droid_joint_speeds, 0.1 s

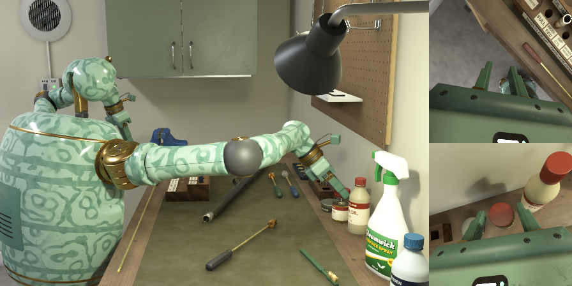R joints 129 71 -116 89 -147 88 -133, 596 -576 994, 43 -51 -75, -76 -65 0, 62. L joints 136 62 -93 133 -118 112 -158, 432 240 1062, 38 0 -93, -20 -98 -8, 33. Torso joints 227. Base. Camera -550 -1213 1397, 69 69 -20, 71 -71 -1

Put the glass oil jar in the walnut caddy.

[0.00, 0.00, 0.00, -0.02, 0.01, -0.02, -0.01, 0.44, 0.00, 0.00, 0.00, 0.01, 0.00, 0.00, 0.00, 0.70, 0.000, 0.000, 0.000, 0.00]
